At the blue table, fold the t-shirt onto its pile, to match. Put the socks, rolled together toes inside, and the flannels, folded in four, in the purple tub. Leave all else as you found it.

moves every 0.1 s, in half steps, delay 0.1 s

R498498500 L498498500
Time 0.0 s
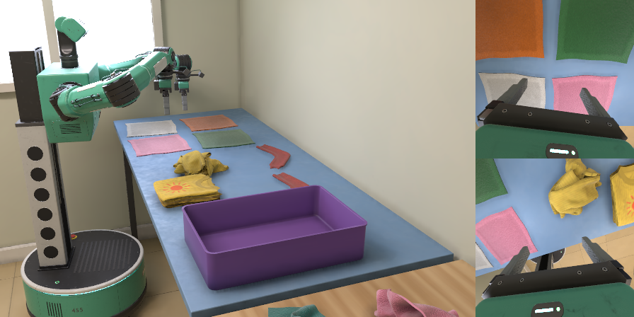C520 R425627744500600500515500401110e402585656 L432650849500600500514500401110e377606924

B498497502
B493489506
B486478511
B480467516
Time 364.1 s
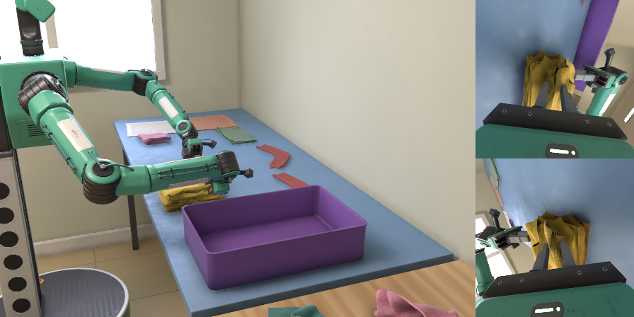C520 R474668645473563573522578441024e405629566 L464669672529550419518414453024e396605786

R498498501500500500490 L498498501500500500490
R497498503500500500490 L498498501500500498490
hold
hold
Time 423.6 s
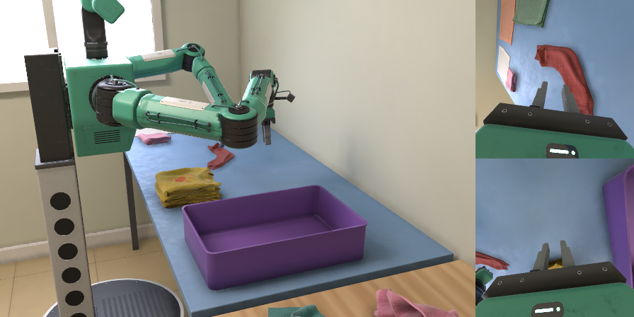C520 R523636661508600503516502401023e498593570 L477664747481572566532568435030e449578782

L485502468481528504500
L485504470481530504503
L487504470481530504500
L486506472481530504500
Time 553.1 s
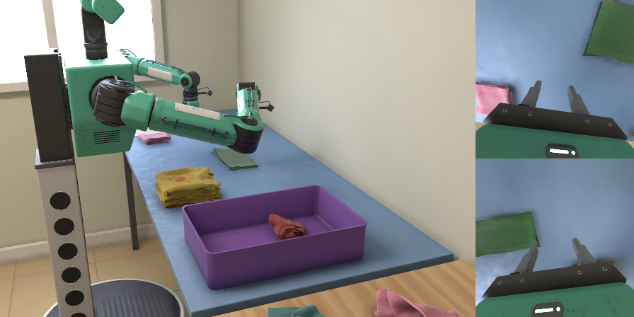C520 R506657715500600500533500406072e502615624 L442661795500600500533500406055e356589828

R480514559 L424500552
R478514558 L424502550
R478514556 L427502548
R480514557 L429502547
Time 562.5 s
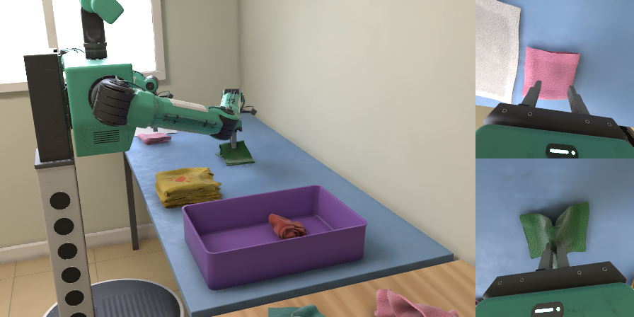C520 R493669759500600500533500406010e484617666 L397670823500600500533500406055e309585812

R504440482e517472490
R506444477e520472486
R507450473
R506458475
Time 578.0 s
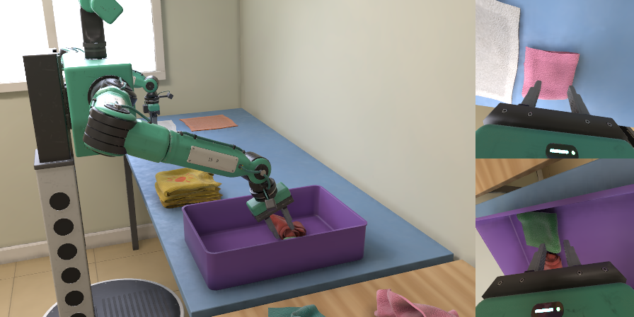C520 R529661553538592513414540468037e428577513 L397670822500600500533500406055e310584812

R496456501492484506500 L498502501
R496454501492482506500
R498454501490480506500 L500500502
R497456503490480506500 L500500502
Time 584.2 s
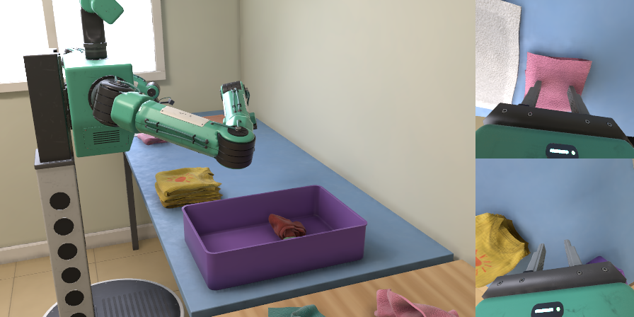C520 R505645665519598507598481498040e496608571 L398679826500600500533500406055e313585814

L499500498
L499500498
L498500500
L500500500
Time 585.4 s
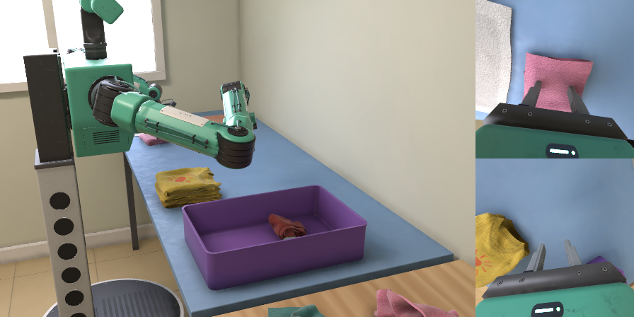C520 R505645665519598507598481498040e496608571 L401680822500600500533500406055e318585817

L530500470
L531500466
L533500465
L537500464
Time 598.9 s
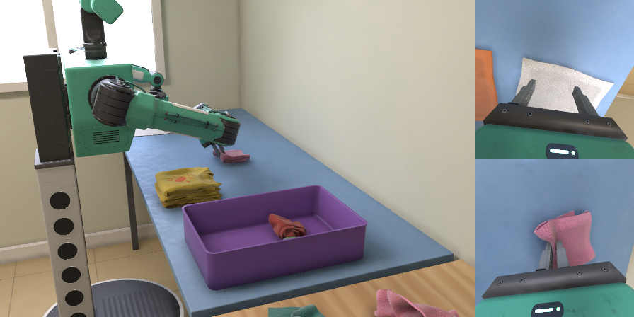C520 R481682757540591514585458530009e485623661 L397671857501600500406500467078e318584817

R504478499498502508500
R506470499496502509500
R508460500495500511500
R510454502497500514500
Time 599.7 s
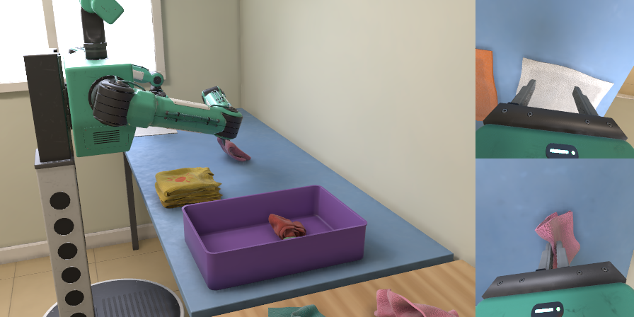C520 R487665758521598507592478532009e487615663 L397671857501600500406500467078e318584817

R516450494494500517500
R512452486495500513500
R507456479497500512500
R508462473498500510500e513480487
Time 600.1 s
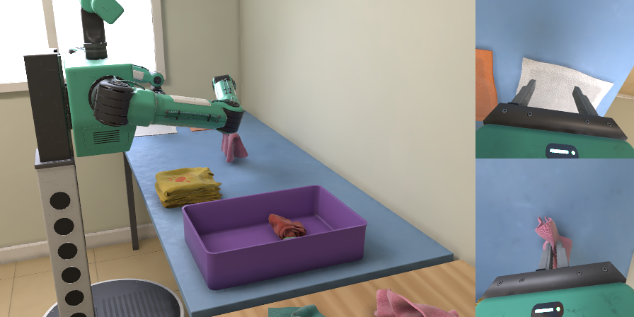C520 R490655756511599504594489532009e489611662 L397671857501600500406500467078e318584817

R509466469496500507500
R507472471497500505500
R506478475499500506500
R502484484
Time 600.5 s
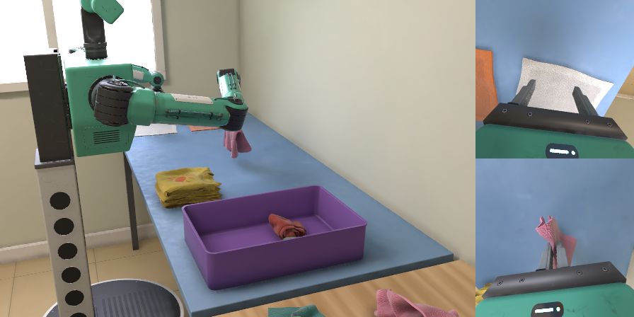C520 R492649751506600502594493533009e492608658 L397671857501600500406500467078e318584817

hold
hold
hold
R499498498500500502500
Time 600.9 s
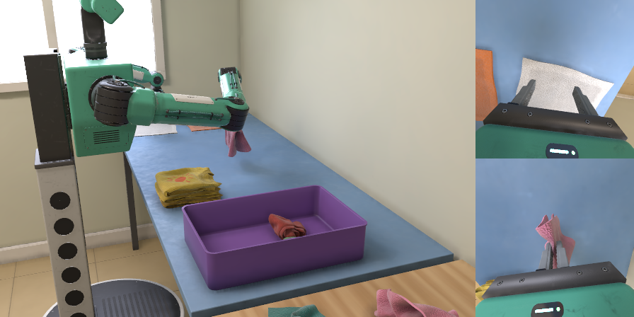C520 R492649750506600502594494533009e493608657 L397671858501600500406500467078e318584817

hold
hold
hold
hold
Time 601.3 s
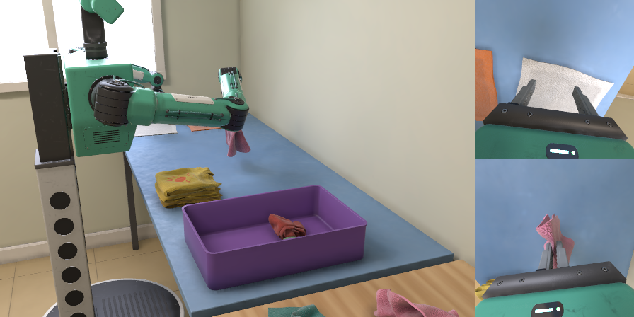C520 R493649750505600502594494533009e492608658 L397671857501600500406500467078e318584817

hold
hold
hold
hold
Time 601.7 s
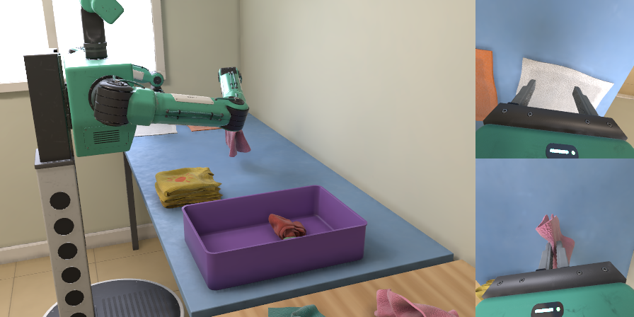C520 R492649750505600502594494533009e492608658 L397671857501600500406500467078e318584817

hold
hold
hold
hold
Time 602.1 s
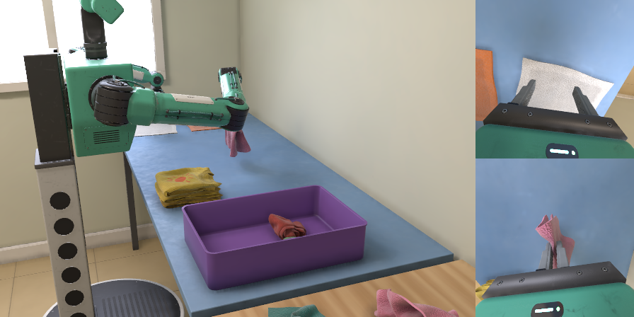C520 R492649750505600502594494533009e492608658 L397671857501600500406500467078e318584817

hold
hold
hold
hold
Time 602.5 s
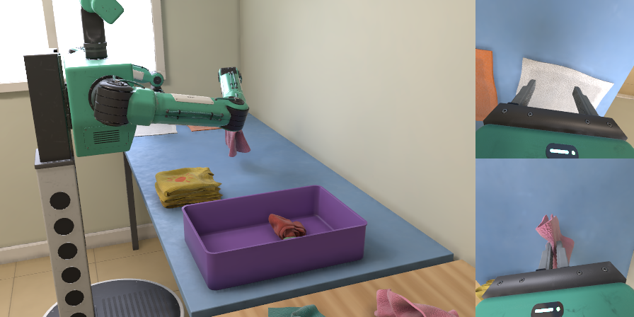C520 R492649750505600502594494533009e492608658 L397671857501600500406500467078e318584817

hold
R502488482500500500500
R507478469
R509472461500500498500
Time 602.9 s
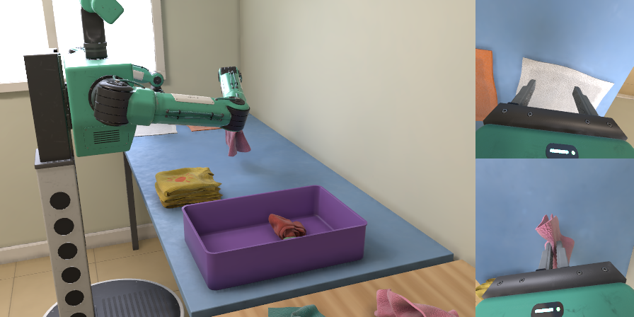C520 R493646747506600502594494533009e494607655 L397671858501600500406500467078e318584817

R510472459
R508470457500500498500
R509468455e521472462
R512468451500500498500e525458455
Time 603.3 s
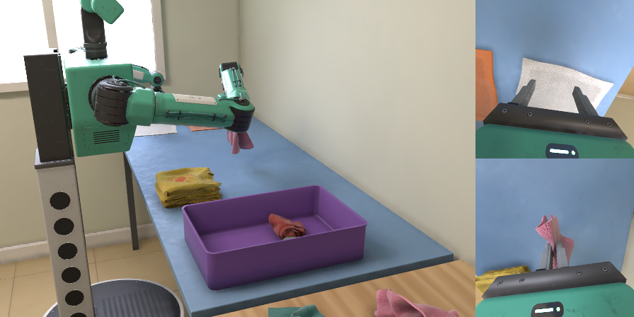C520 R496640738508600503594491533009e499604646 L397671857501600500406500467078e318584817

R513466447500500498500e521468454
R512468443500500498500e519472453
R512468441500500498500e520462443
R511472439501500496500e517462445
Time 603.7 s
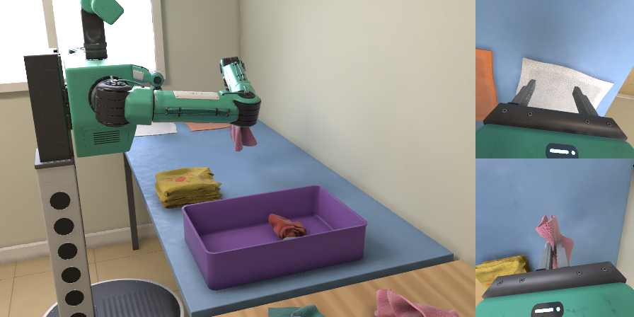C520 R499634727510599504594489533009e504596634 L397671857501600500406500467078e318585817

R512474435
R512480431
R513480429498500500500
R511482427e507468436
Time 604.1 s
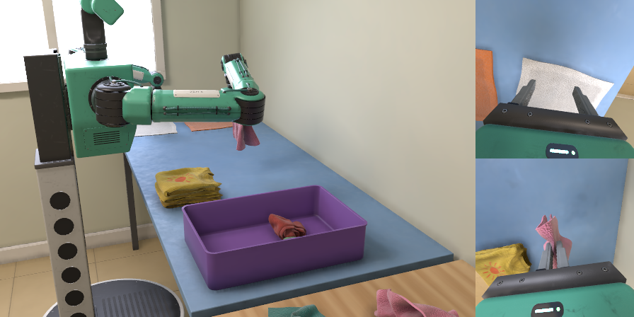C520 R501629712512599503594488533009e506593620 L397671857501600500406500467078e318585817

R512482423e505460427
R511482418498500500500e501480426
R508484416e498494423
R508484414498500500500e495492425
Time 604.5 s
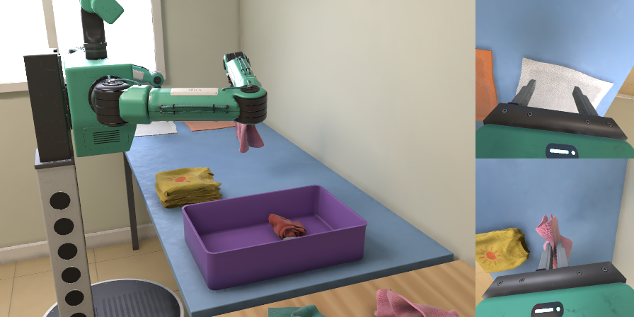C520 R504626695513599503594487533009e507588603 L397671857501600500406500467078e318584817

R509484410496500499500
R508484407
R504486404498500501500
R502488404498500501500
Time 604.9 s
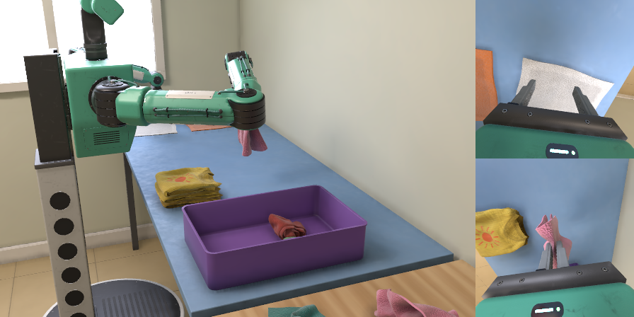C520 R505623675513599501594488533009e503587584 L397671857501600500406500467078e318585817

R502488404496500499500
R502490404
R501490403498500501500e461494415
R499492403498500501500e455490413
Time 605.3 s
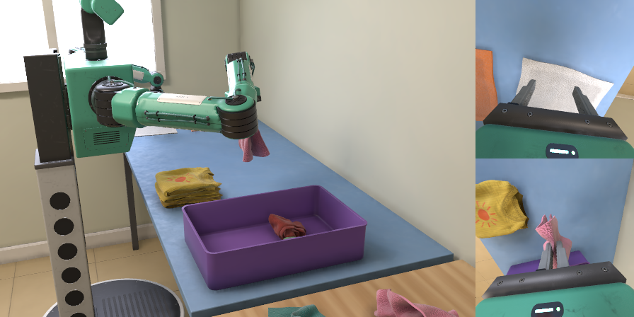C520 R506621655513599499594488533009e496586565 L397671857501600500406500467078e318585817

R497494403e451496420
R496496404496500501500
R494496406
R492498405500500502500
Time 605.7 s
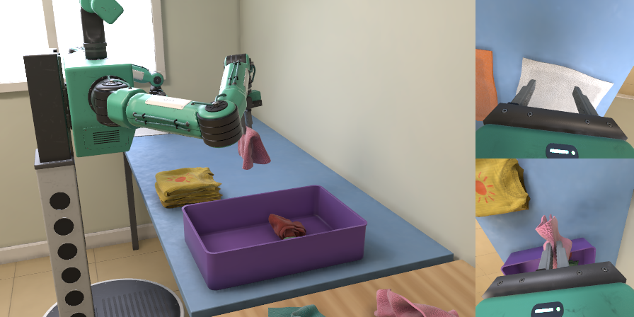C520 R505620634512599497594489533009e484586547 L397671857501600500406500467078e318584817

R490498403501500504500
R487500400501500506500
R483500399500500508500
R480500403501500506500
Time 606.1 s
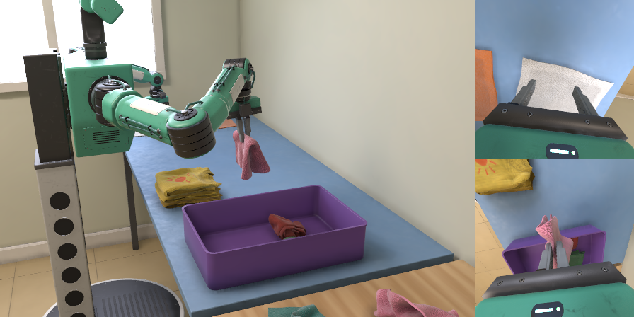C520 R502620613509600498594492533009e466586530 L397671857501600500406500467078e318584817

R478502404501500506500
R473504405501500506500
R472502411501500506500
R472502419499500506500
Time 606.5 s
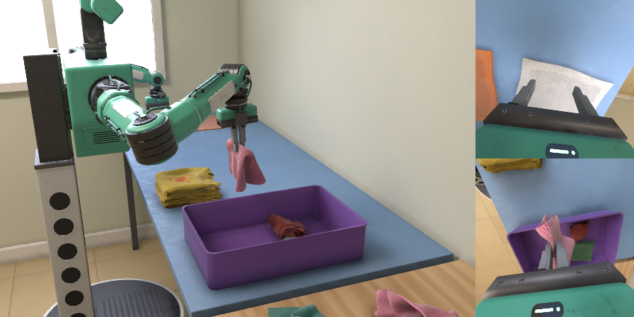C520 R497621593505600499594496533009e445585518 L397671857501600500406501467078e319584817

R471504425499502506500
R467504432501500506500
R465504438501500506500
R463508448499500506500
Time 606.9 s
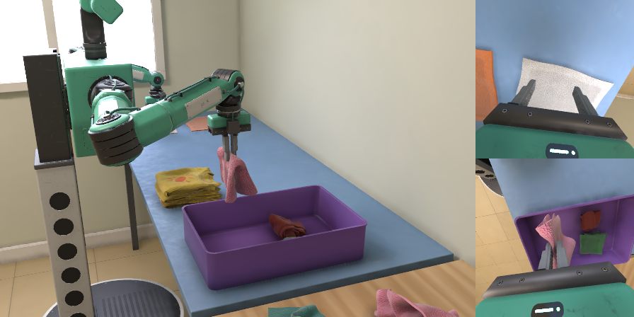C520 R490622578501600500595499533009e427583513 L397671857501600500406500467078e319584817

R462516454499500506500e443500490
R460528460498500508500
R460540462
R462548468499500506500
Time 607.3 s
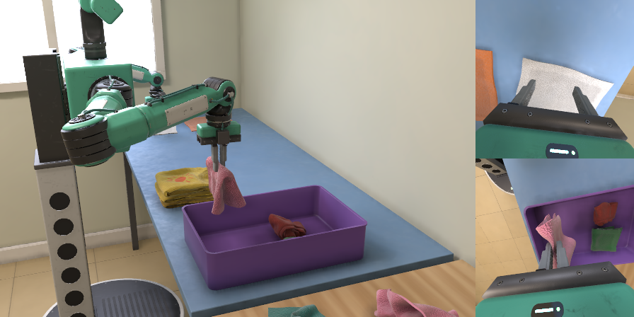C520 R482628569497600499594503533009e414582511 L397671857501600500406500467078e319584817

R468550478497500505500
R477550486497500505500
R485546492
R489546495499500504500e498498500
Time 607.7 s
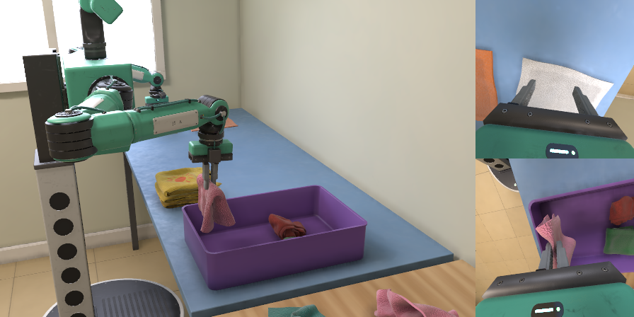C520 R477639566494600498594507533009e408580511 L397671857501600500406500467078e319584817

R491546496499500504500e500502498
R493544496499500504500e508502500
R495540497499500504500
R497524497
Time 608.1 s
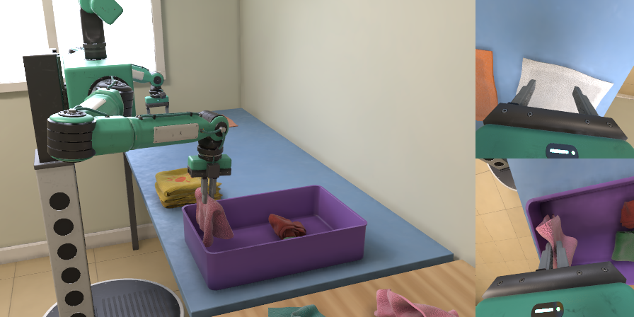C520 R476649566491600497594509532009e409580511 L397671857501600500406500467078e319584817

hold
hold
hold
hold
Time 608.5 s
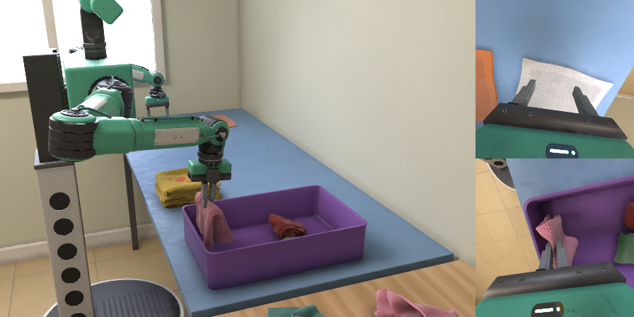C520 R476650566491600497594509532009e409580511 L397671857501600500406500467078e319584817

hold
hold
hold
hold
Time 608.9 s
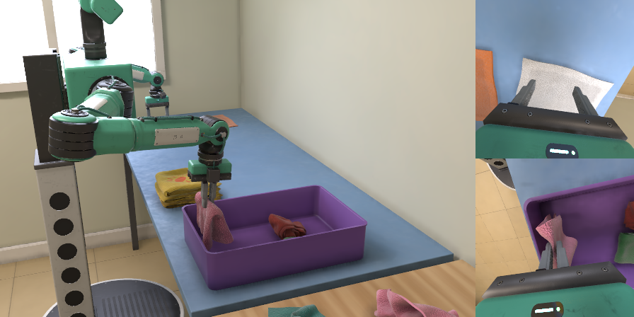C520 R476650566491600497594509532009e409580511 L397671857501600500406500467078e319584817

hold
hold
hold
hold
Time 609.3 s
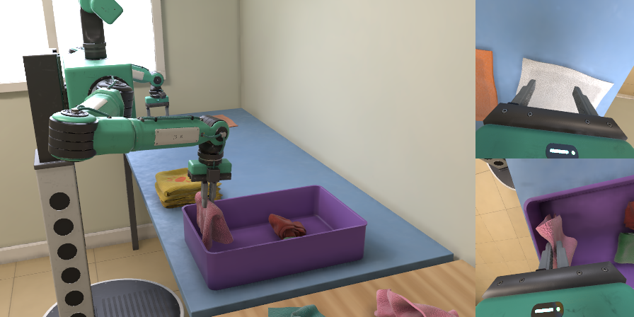C520 R476650566491600497594509532009e409580511 L397671857501600500406500467078e319584817

hold
hold
R498508500500500502500
R499516498497500503500
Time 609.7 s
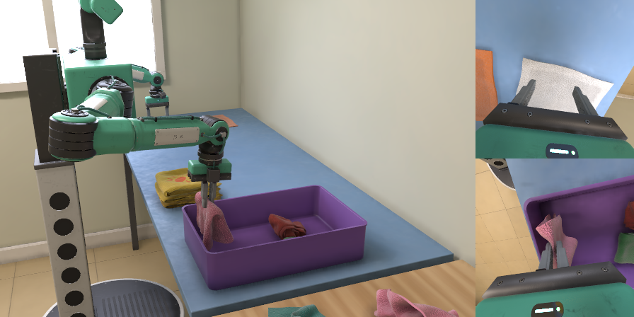C520 R476650566491600497594509532009e410580511 L397671857501600500406500467078e319584817

R499522498
R497522497499500504500
R497522497499500504500
R500520498499500506500
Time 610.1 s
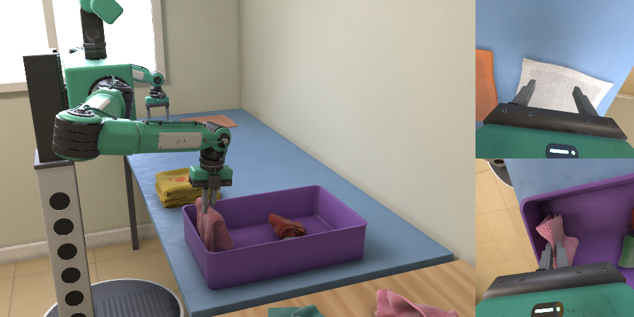C520 R476655565489599496594512532009e412580511 L397671857501600500406500467078e319584817

R506518501496500509500
R513516505495500511500
R522514509495500511500
R530512511495500513500
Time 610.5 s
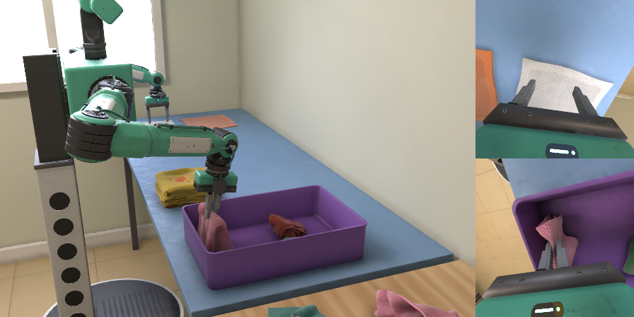C520 R479659567482598493593519532009e422581512 L397671857501600500406500467078e319584817

R534512512495500513500
R536512513497500514500
R534514512496500516500
R531518509494500515500
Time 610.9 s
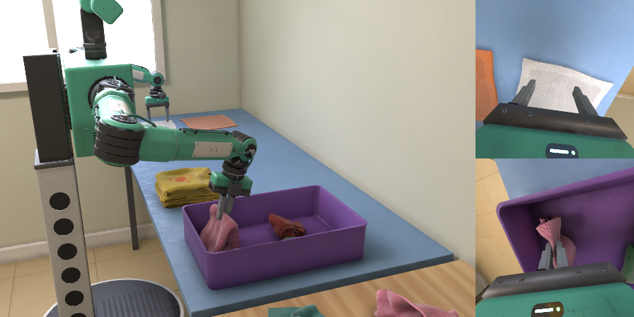C520 R487662569472595490590530531009e437585515 L397671857501600500406500467078e319584817

R531520509495500513500
R528518511495500513500
R526518510495500513500
R525520508495500513500
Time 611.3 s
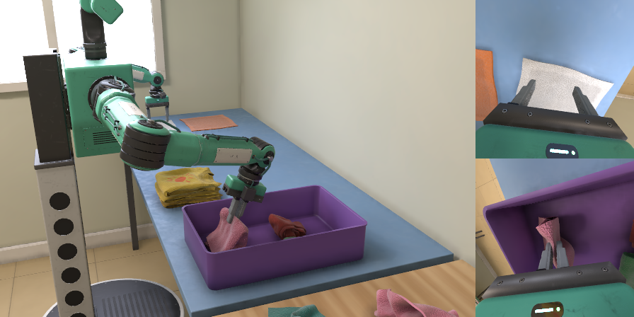C520 R494667572462592487587540530009e449590520 L397671857501600500406500467078e319584817

R525520508495498513500
R525520508495498513500
R523518508495500511500
R521518507497500512500
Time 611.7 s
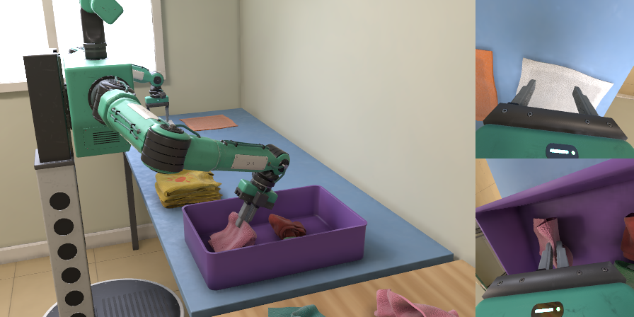C520 R500671574454587483583549528009e459594525 L397671857501600500406500467078e319584817

R519516507497500512500
R517516506496500509500e535510525
R515514506496500507500e533506524
R515512506498500508500
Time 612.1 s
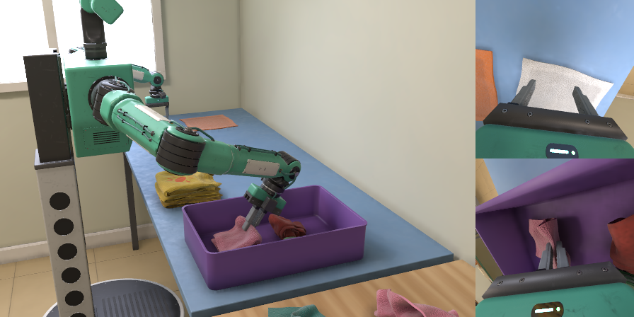C520 R504675575448583481579555527009e466596530 L397671857501600500406500467078e318584817

R513512505498500508500
R512512503497500505500
hold
R500500498500500502500
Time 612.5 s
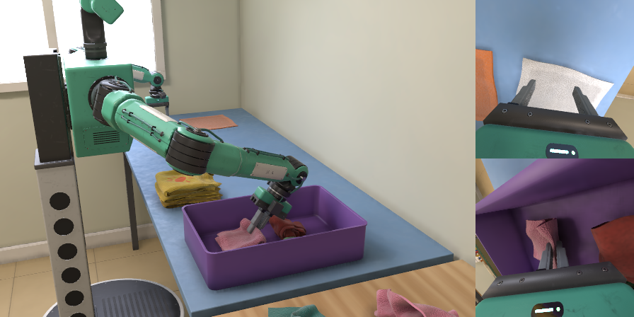C520 R507677576445581480577559526009e470598534 L397671857501600500406500467078e318584817

hold
hold
R498498500500500500510
R498496500500500500527
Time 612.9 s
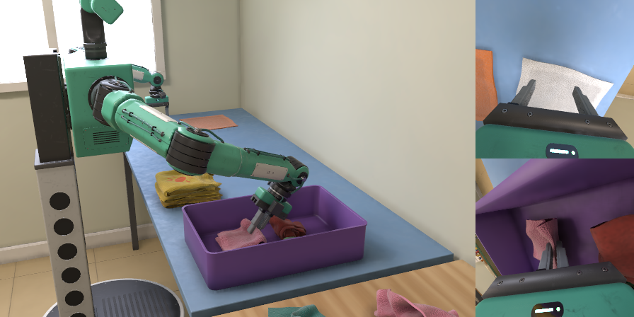C520 R506677576445581480577559526019e470598534 L397671857501600500406500467078e318584817

R498494500
R498492500
R499494498
R500494498
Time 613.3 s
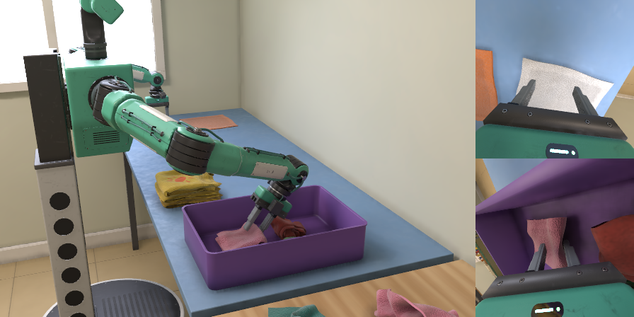C520 R506676576445581480577559526036e470598533 L397671857501600500406500467078e318584817

R508494502504500493500
R517490506506500485500
R519484505506500483500
R519476507506500483500
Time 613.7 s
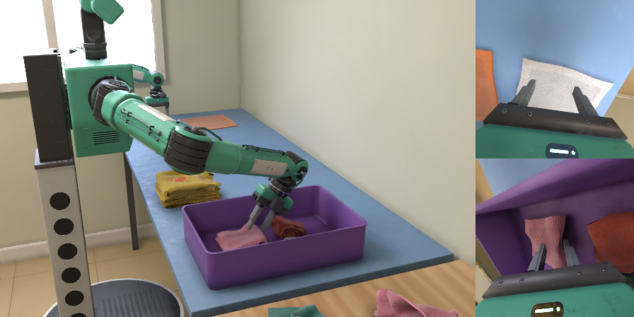C520 R510674577452586483581551528036e468596532 L397671857501600500406500467078e318584817

R519468507506500483500
R521462507506500483500
R521454505506500483500
R517452506506500483500
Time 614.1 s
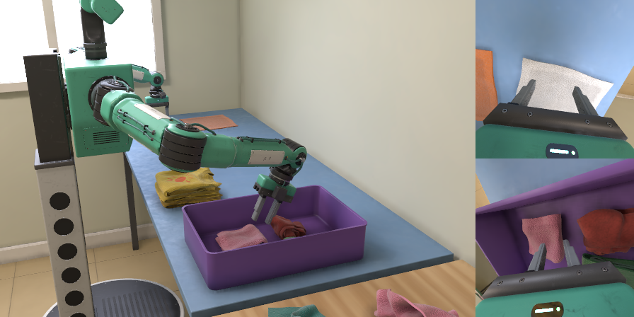C520 R514666579463592487587539530036e465594529 L397671857501600500406500467078e318584817

R510468502
hold
hold
R500500500
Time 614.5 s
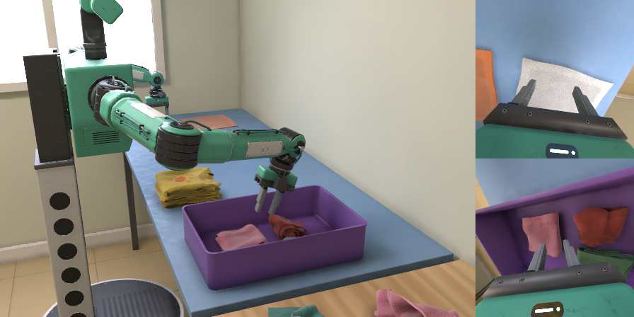C520 R516662579467594488589535531036e464593528 L397671857501600500406500467078e318584817

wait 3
R498498500
hold
hold
R498476500501500494500 L498500500
R498454500504500491500
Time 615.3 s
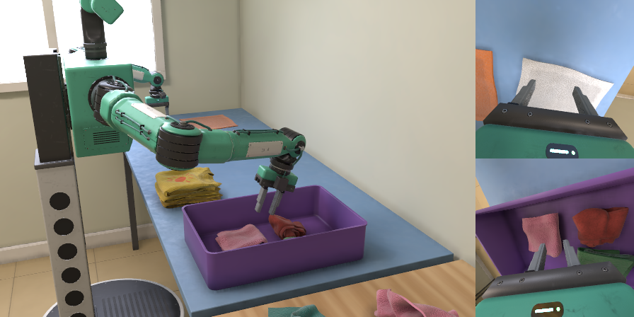C520 R516662579468594488589534531036e463592528 L397671857501600500406500467078e318584817

R500442500505500489500 L499502498
R502440500505500489500 L499502498
R505438503505500489500 L498502500
R507438504505500489500 L498504500
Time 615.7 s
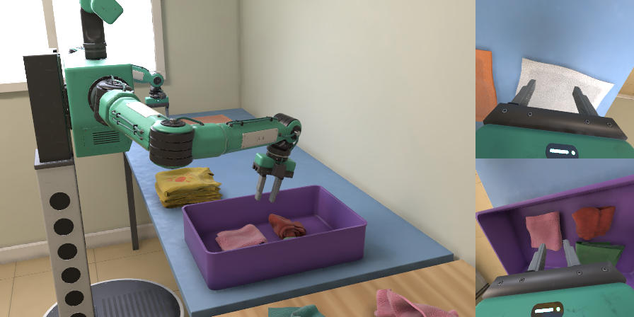C520 R517649580476597492591525532036e459590525 L397672857501600500406501467078e319584817

R508438508505500487500 L499504498
R510440511506500485500 L499504498
R512442517504500484500 L498504500
R513444530503500486500 L500504500
